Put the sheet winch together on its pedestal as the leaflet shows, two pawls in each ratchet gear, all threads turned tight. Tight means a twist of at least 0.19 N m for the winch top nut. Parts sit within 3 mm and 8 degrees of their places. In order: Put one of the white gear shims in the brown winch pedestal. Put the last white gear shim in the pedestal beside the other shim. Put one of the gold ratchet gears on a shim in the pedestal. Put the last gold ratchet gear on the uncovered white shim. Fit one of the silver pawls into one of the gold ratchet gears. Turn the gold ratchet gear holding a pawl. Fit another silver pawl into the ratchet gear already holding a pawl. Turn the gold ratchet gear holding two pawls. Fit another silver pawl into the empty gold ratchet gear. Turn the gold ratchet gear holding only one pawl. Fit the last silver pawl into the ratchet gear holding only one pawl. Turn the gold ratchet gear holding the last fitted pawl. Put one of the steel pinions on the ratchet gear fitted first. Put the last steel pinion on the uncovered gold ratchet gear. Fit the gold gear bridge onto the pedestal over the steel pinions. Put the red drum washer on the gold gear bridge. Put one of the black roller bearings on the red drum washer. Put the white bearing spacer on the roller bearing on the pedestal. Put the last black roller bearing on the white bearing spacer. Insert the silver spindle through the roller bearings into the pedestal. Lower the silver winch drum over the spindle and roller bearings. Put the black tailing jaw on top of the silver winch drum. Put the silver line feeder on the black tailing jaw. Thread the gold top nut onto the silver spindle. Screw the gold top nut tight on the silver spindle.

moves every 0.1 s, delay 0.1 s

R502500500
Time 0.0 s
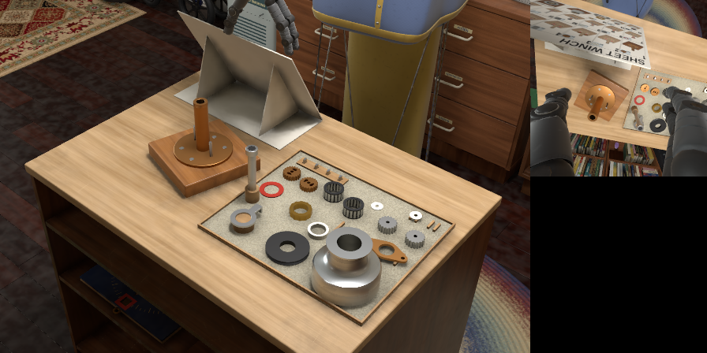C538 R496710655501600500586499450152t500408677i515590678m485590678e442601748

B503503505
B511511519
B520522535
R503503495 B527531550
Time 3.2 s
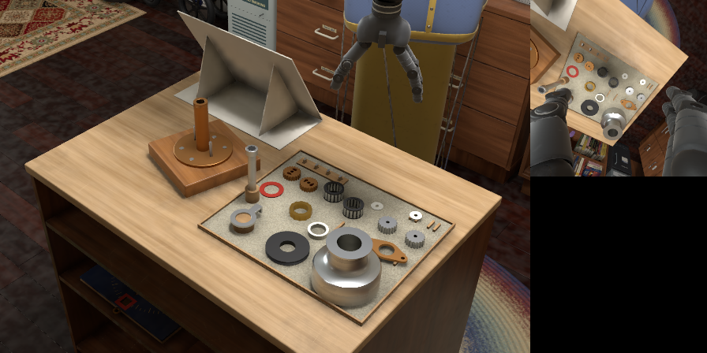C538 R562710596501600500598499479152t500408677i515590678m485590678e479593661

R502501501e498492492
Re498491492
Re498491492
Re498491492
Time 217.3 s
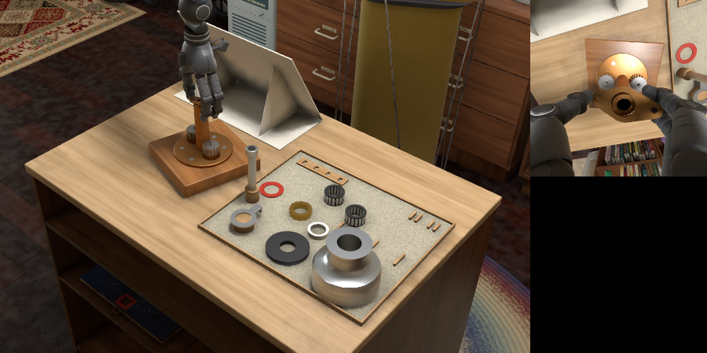C538 R459752635500600501553501415066t500455676i515544678m485544678e415623721

R502535501t500486501e497531501
R502521502e497523504
hold
Rt500499500
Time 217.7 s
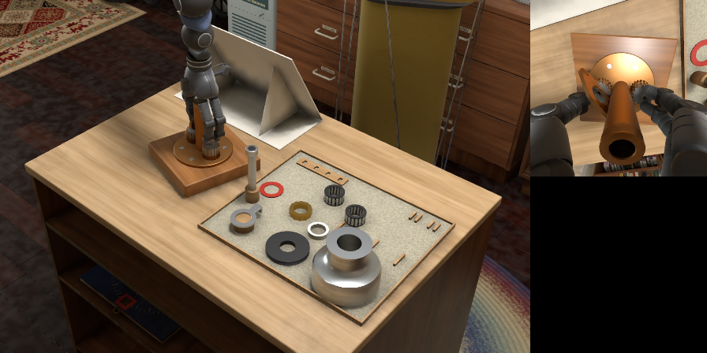C538 R459764634500600501553501415081t500447676i515551678m485551678e415631720

hold
hold
hold
R501500501
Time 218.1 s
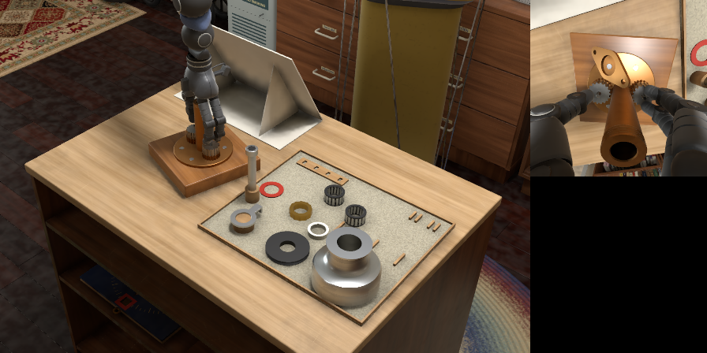C538 R459764635500600500553500415082t500447676i515551678m485551678e415632720

hold
hold
R501497501
R501492501
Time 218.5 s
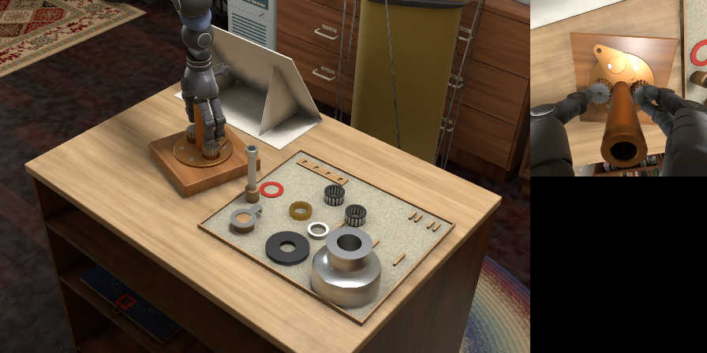C538 R459764635500600500553500415082t500447676i515551678m485551678e415631720

R501483500
R501474500
R502465501
R502460501e499485509
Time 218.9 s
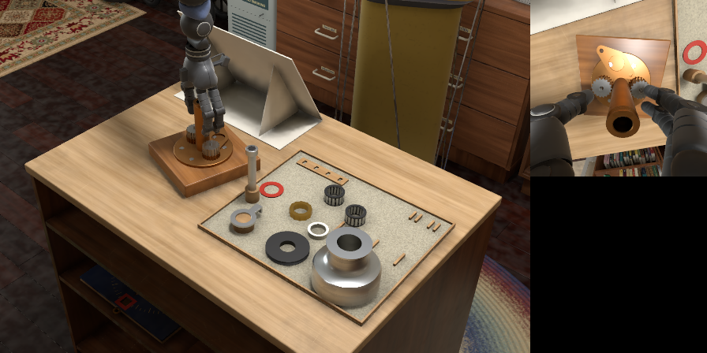C538 R459753635500600499552500415082t500447676i515551678m485551678e414629724

R501459501e500484507
R501463500
R501474500
R501485500
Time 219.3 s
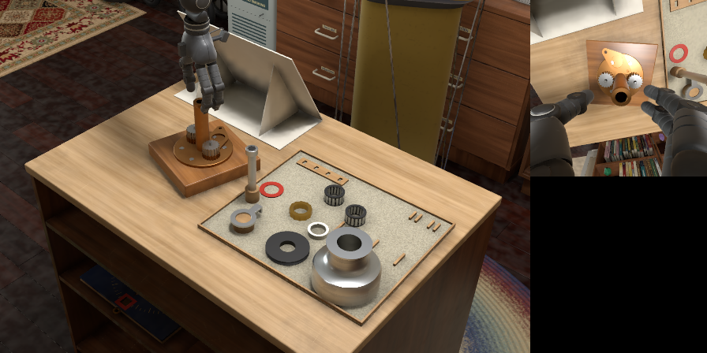C538 R459738635500600499553500415082t500447676i515551678m485551678e413623727

R502493500
hold
hold
hold
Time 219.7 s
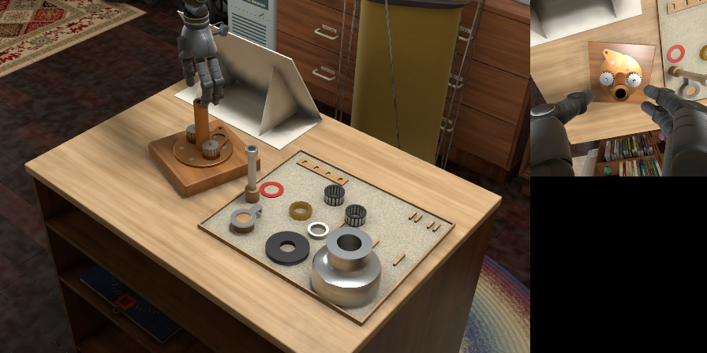C538 R459736634500600500553500415082t500447676i515551678m485551678e414623727

hold
hold
R500500502
hold
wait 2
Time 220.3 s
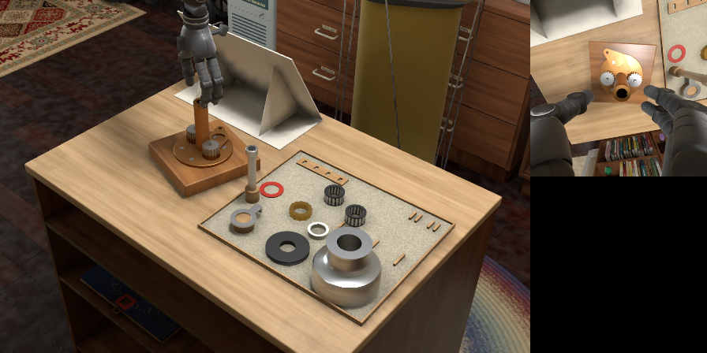C538 R459736635500600500553500415082t500447676i515551678m485551678e413623727

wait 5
R505503504500497500500t500496500i500504500m500504500
R510508508500493500500
R515517512500490500500
R518526515500487500500
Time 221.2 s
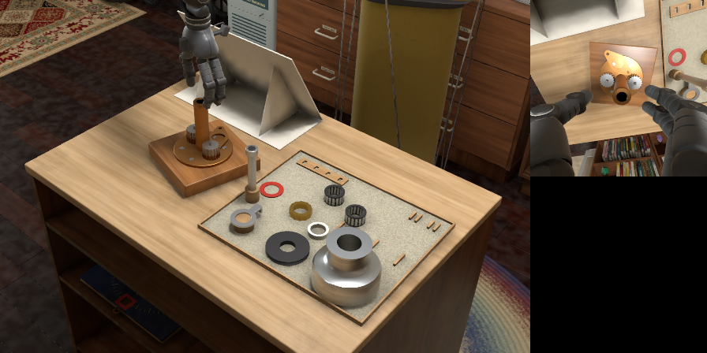C538 R461739637500600500558500419088t500444676i515554678m485554678e413624727

R519534516500486500500e499509499
R519539516500486500500e500511496
R518542515500486500500e500515495
R517542514500487499500e500515495
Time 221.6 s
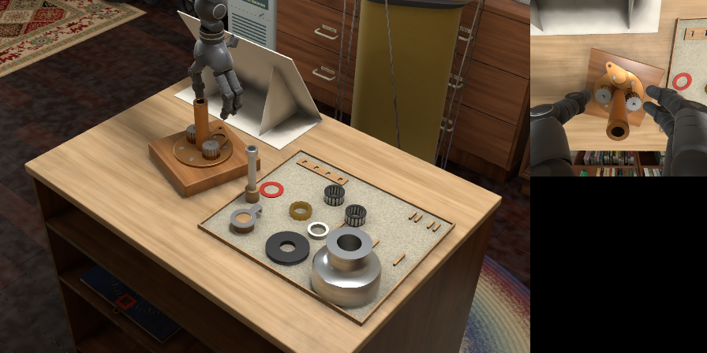C538 R469754643499600500574501432089t500443676i515555678m485555678e414629724

R515538512499490499500e501515495
R512533510499492499500e500518498
R507524507499495500500e498519502
R503513504499498500500e498512505
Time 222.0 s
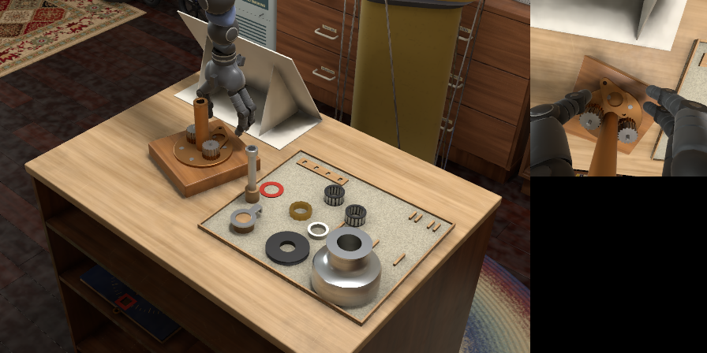C538 R474770647500600501583500444089t500443676i515555678m485555678e414636721

R502506502e498507505
hold
R502499500500500500500
hold
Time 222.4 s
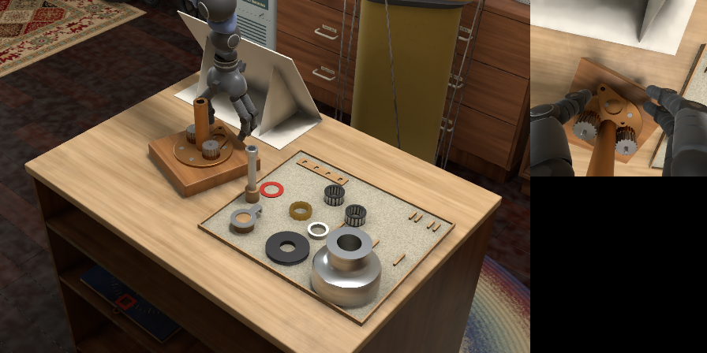C538 R474772648500600500583500445089t500443676i515555678m485555678e414638722

hold
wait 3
R501500501
hold
R501506501
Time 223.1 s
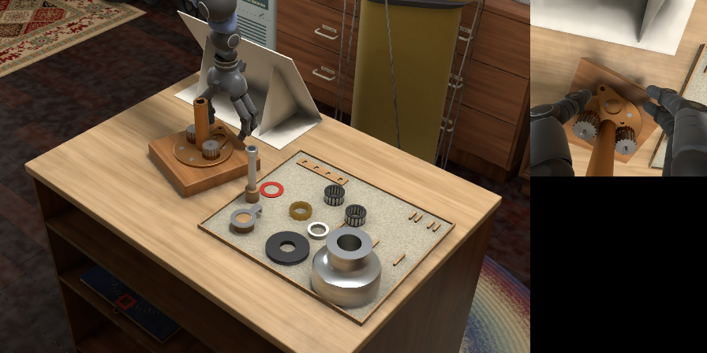C538 R475772648500600500583500445089t500443676i515555678m485555678e414638721

R501511501
R501512501
R501510500
R504506499
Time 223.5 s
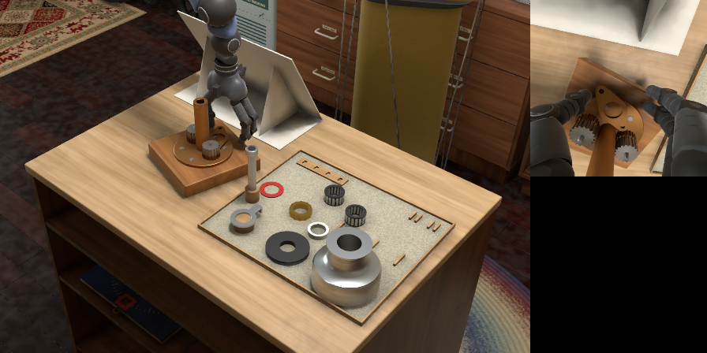C538 R475776648500600500583500445089t500443676i515555678m485555678e414640720

R508502499
R511501498m500502500
R511501498
R511501498m500504501
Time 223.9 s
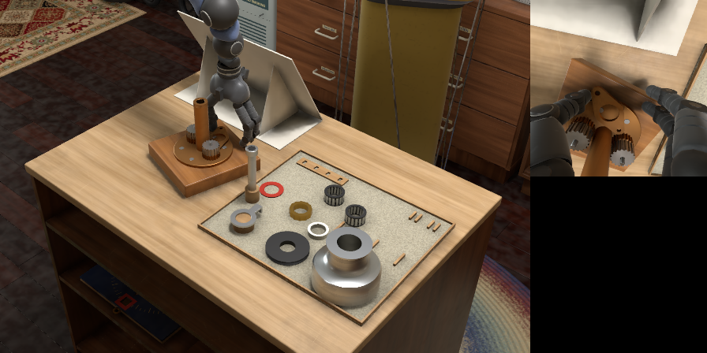C538 R477777647500600500583500444089t500443676i515555678m485553678e415640717

R512501498m500505501
R512501499
R512501500m500506501
R512501500t500501501m500507501e502499492
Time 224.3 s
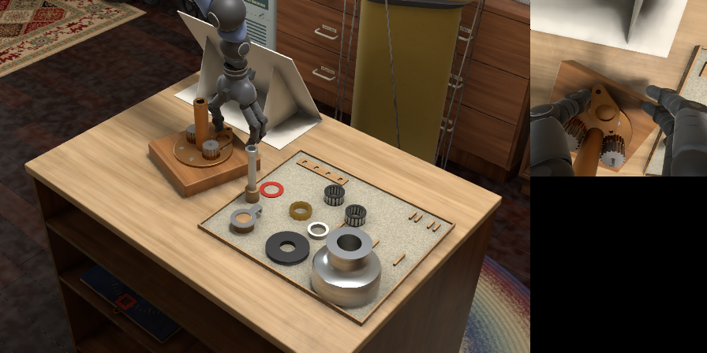C538 R482777646500600500583500444089t500442676i515555678m485553678e416641714

R512502500m500507500e503497490
R510501499t500501500m500502499e502498492
R508499499m500498499
R504495501m500497500
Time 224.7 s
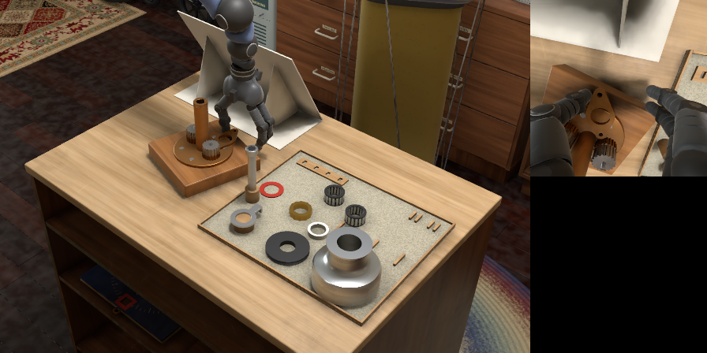C538 R486777645500600500583500445091t500443677i515555678m485558678e418640710

R500489501
R499485501
R500483501m500499500
R501488501
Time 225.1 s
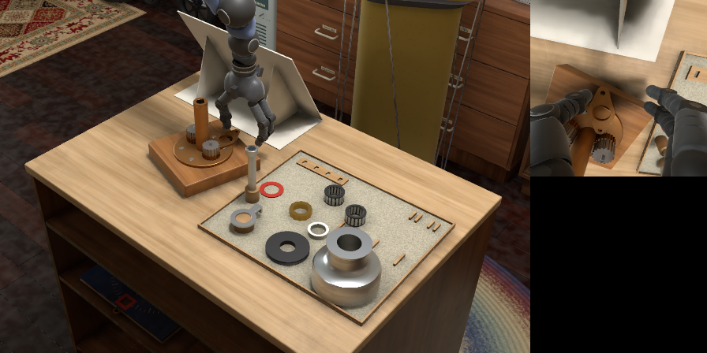C538 R486772645500600500583500445089t500443677i515555678m485556678e417638712

hold
hold
hold
hold
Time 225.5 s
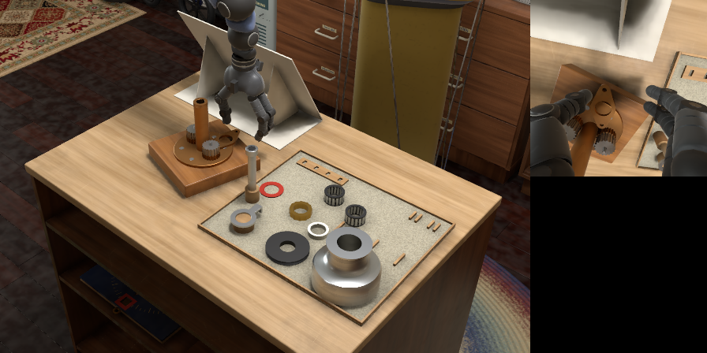C538 R486770645500600500583500445089t500444677i515555678m485556678e417638712

hold
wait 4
R494500498500501500500t500507500i500494500m500494500
R485500495500503500500t500512495i500488495m500488496
R476501493500504500500t500512493i500488493m500488494
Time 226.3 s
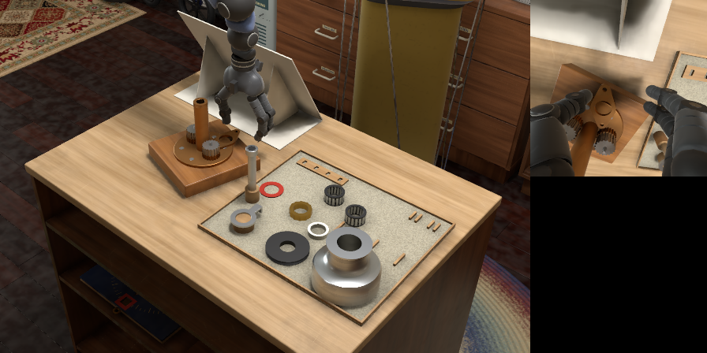C538 R483770645500600500583500444083t500447676i515552678m485553678e416638714

R473503492500504500500t500510490i500490490m500488488e496499512
R480505494500503500500t500505492i500495492m500495492e497500508
R490506497499502501500t500504494i500496493m500496493e498501504
R497504500i500497495m500497495
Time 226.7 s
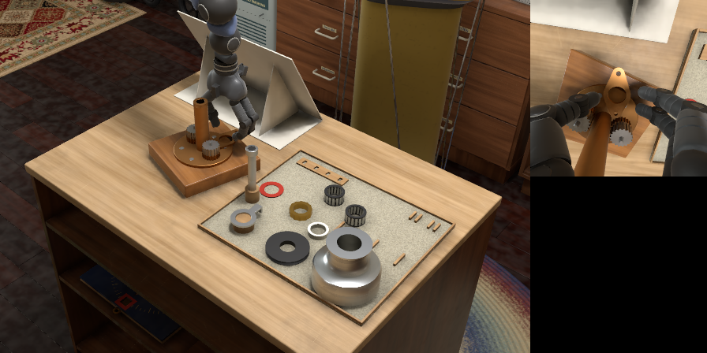C538 R474772641500600500580500440056t500460666i515539667m485539667e415638717

R500501500t500501498i500498496
R501500501500500500500t500501497i500499498m500499498
Rt500500503i500498499m500499499
Rt500499501i500501500m500501500
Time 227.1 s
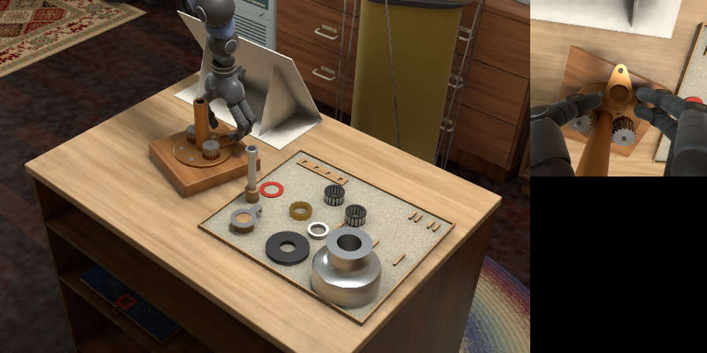C538 R473772641500600500579500439051t500462662i515536662m485536663e415638717

Rt500500499i500501500
Rt500501497i500501500m500501500
hold
hold
R501505500
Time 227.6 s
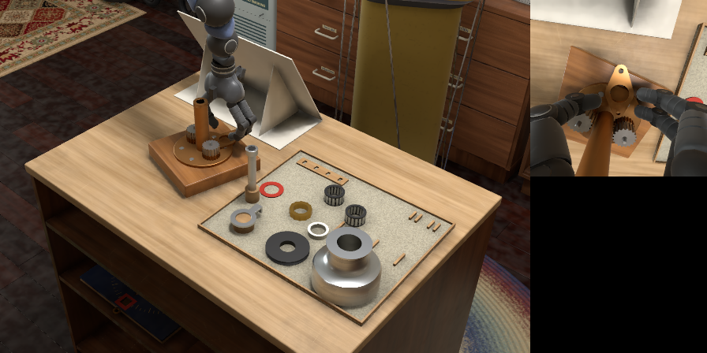C538 R473772641500600500579500439051t500462661i515536662m485536662e415638717

R501509500
R501512500
R502513501
R502510501
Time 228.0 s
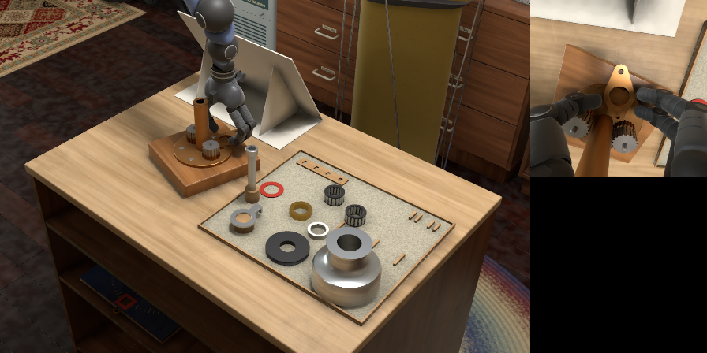C538 R473777641500600500579500439051t500462661i515536662m485536662e416640715

R501506501
hold
hold
hold
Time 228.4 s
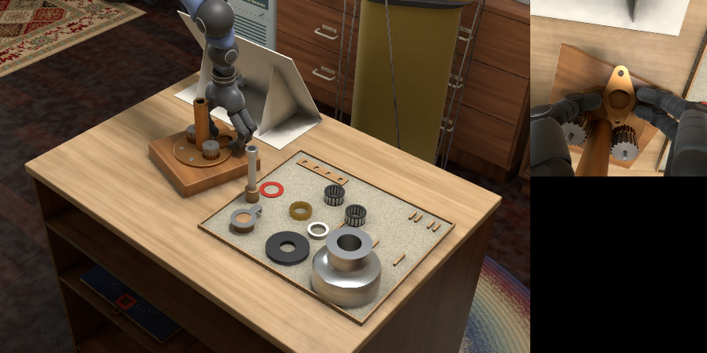C538 R473779641500600500579500439051t500462661i515536662m485536662e416641715

Rt500508498i500491498m500491498
Rt500512498i500488498m500488498
Rt500510498
Rt500498500i500497498m500497498
Rt500503498i500493496m500494496
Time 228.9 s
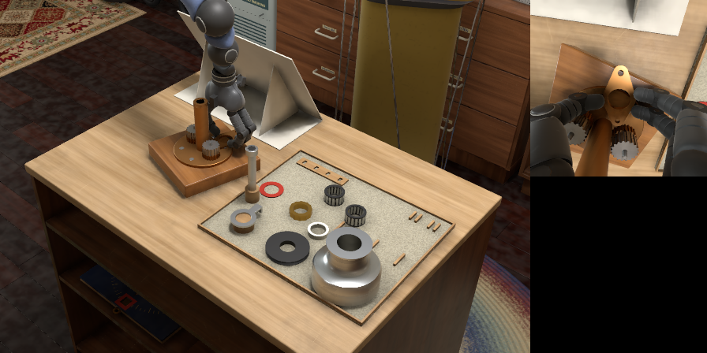C538 R473778641500600500579500439042t500467661i515531662m485531662e416641715

Rt500508496i500491495m500491495
Rt500511496i500491496m500491496
Rt500511495i500490496m500490496
Rt500512494
hold
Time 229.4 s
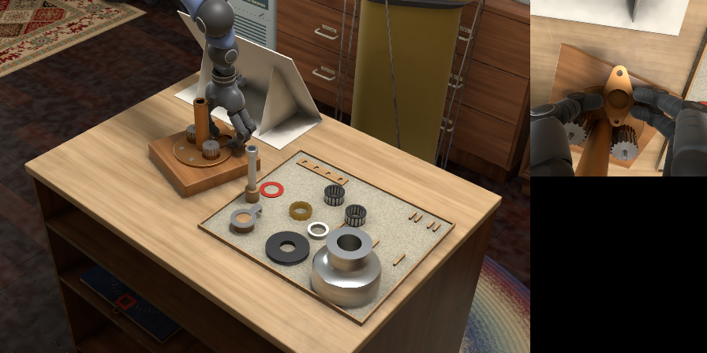C538 R473779641500600500579500439043t500465661i515530661m485530661e416641715

hold
hold
R502499501
R502497501
R502496501
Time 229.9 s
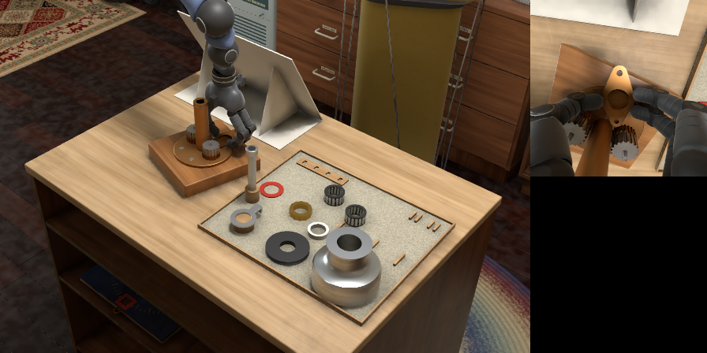C538 R474779641500600500579500439043t500465660i515530661m485530661e416641715

R502494502
R503493502
R504490502
R504488502
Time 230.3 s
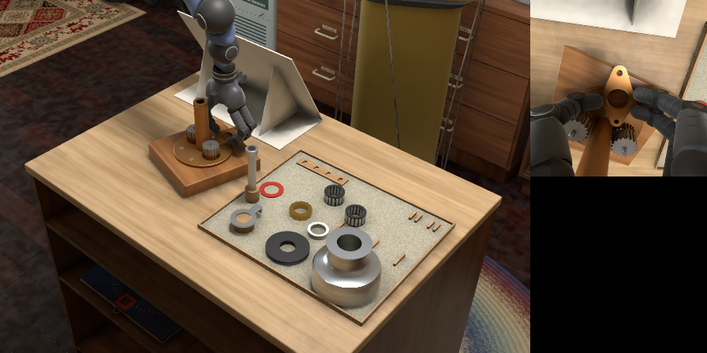C538 R474776642500600500579500439043t500465660i515530661m485530661e416640716

R504488502e498493503
R505488502e499493501
R508489499e501493499
R512491496500499500500
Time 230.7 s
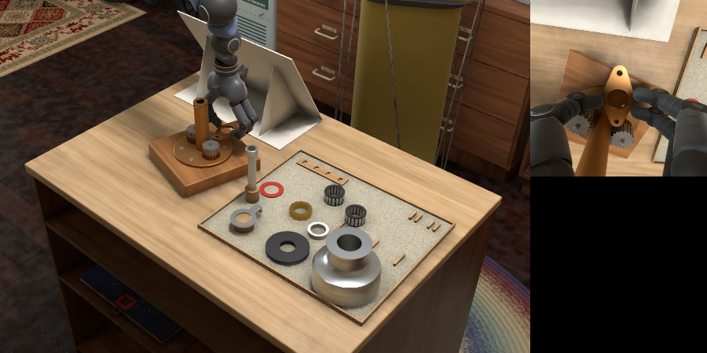C538 R476771642500600500579500439043t500465660i515530661m485530661e415637717

R521495487500497500500
R531500479500495500500
R540504472500494500500
R545506469500493500500e523502447
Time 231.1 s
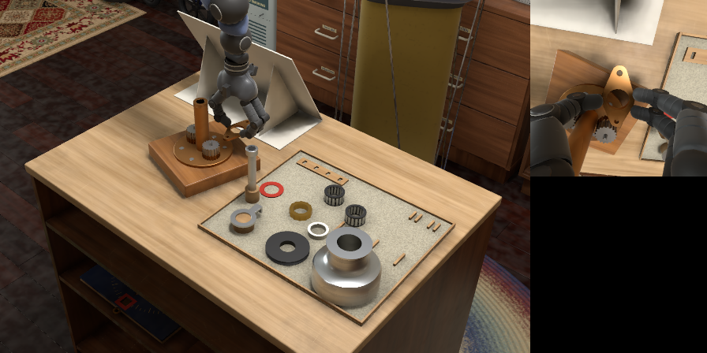C538 R486770635500600500582500443043t500465660i515530661m485530661e421637702

R546506468500493500500e526501446
R545505468500493500500e527502450
R545506469500493500500e528504454
R545506469499493500500e531507455
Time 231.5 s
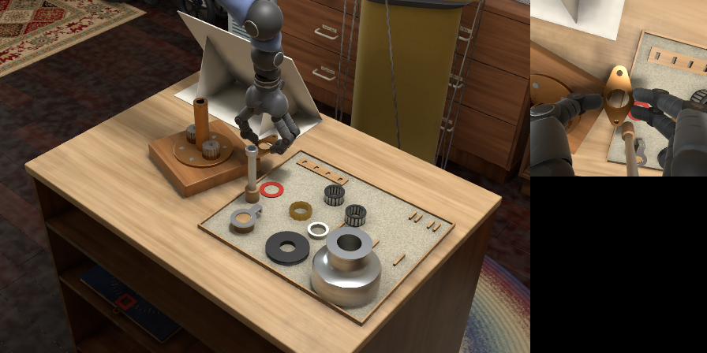C538 R505772621500600501588500452043t500465660i515530661m485530661e433638679

R546507469499493500500e532507457
R545507469499493500500e535507458
R545506467499493500500e535505460
R545506468499493500500e537506462
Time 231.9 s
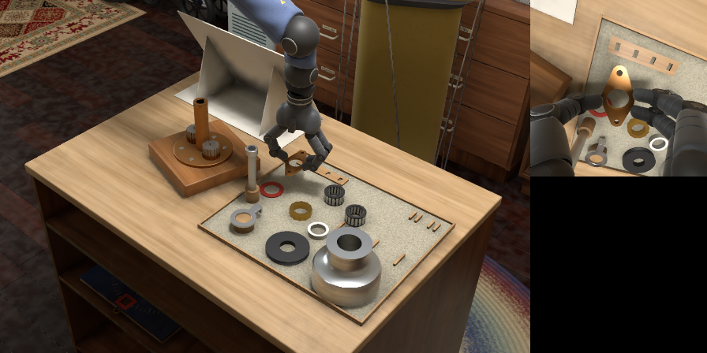C538 R524775607500600501592501462043t500465660i515530661m485530661e449641660

R542508472500494500500e535509467
R537505474499494500500e532504472
R526508483499496500500
R515505491
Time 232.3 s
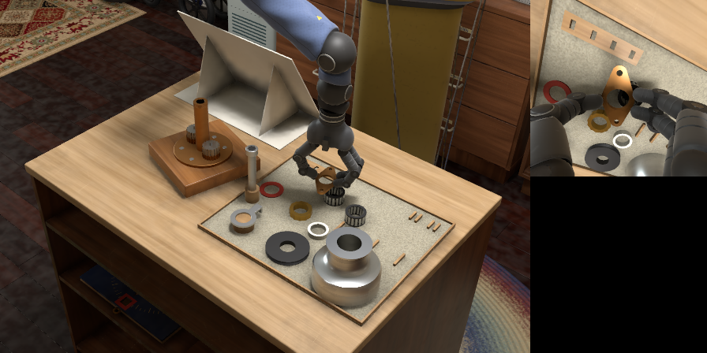C538 R541779595499600500596501471043t500465660i515530661m485530661e463644647

R506502497499499499500i500491497m500491497
hold
R501500501500500500500
hold
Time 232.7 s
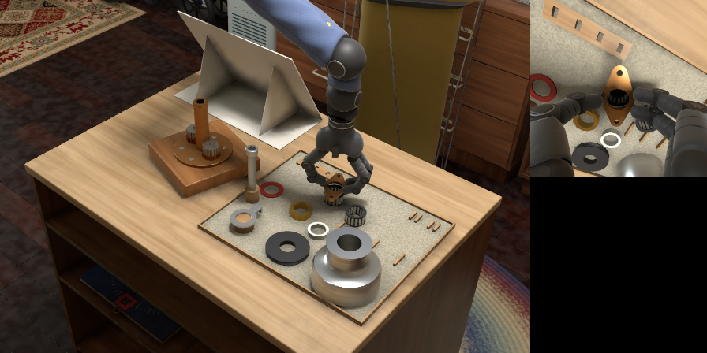C538 R543780593500600500596500472043t500465660i515530661m485530661e464645647

hold
hold
hold
hold
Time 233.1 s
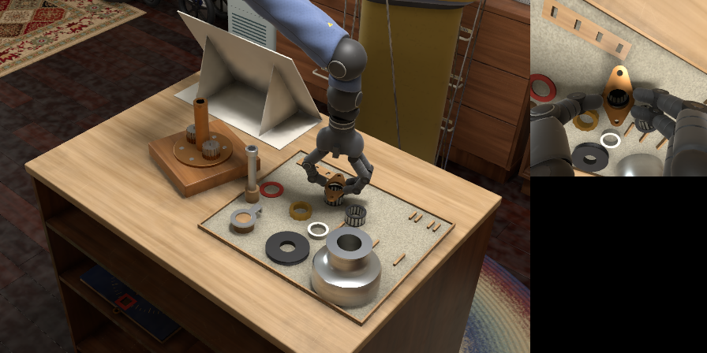C538 R543780593500600500596500471043t500465660i515530661m485530661e464645646

hold
R501502501
R501504501
R502505501
R502505501
